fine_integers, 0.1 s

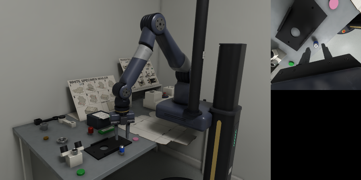R 152 433 851, 0 -1 -100, -52 -85 0, 40. Base. Camera -442 996 1265, 66 -72 -22, -74 -68 2
15215,43327,85115,30203,-8449,54,4043,0,0,0

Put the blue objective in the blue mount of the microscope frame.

14699,43909,84357,30300,-8278,72,4043,1,-6,0
